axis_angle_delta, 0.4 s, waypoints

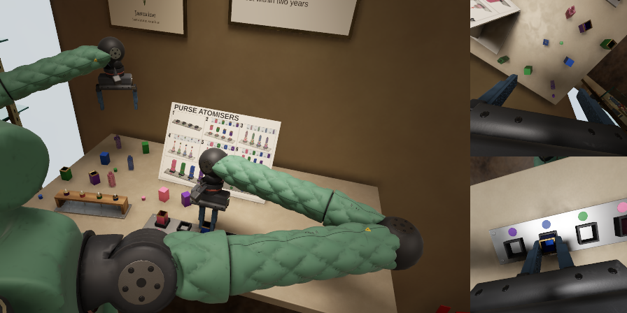R 394 -395 899, -23 10 -97, 41 91 0, 25. L 851 -103 1094, 0 0 -100, 0 100 0, 110. Base. Camera -342 -317 1638, 82 -17 -54, -16 -99 6

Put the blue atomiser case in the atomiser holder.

right position: 0.0 0.0 0.3; rotation: -0.93 0.29 0.22 0.1; gripper: 4.0
left position: -0.1 -0.1 -0.1; rotation: 0.74 0.67 0.02 0.1; gripper: 4.5
base: 0.0 0.0 0.0
